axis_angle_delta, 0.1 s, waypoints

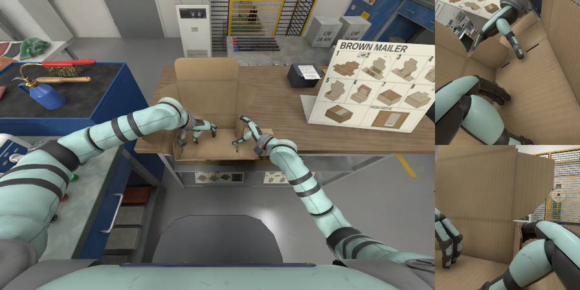R 493 -73 886, 26 77 -58, 93 -4 37, 81, tips 20 -10 103, 16 98 99, 3 88 105. L 466 50 875, 1 -1 -100, -48 88 -1, 63, tips 13 -2 104, 18 -76 105, 3 -79 105. Base. Head 0 50. Camera 132 0 1354, 53 0 -85, 0 -100 0

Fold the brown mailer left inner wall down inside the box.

right position: 0.0 0.1 -0.6; rotation: -0.31 -0.95 -0.01 3.2; thumb: -0.8 0.2 0.0; index: 0.2 -0.1 0.1; middle: 0.0 0.1 0.0
left position: 0.0 0.2 -0.8; rotation: 0.66 0.75 0.06 1.1; gripper: 6.5; thumb: 0.0 0.0 0.0; index: 0.0 0.0 0.0; middle: 0.0 -0.1 0.1
base: 0.0 0.1 0.0
head: 0.1 -0.2
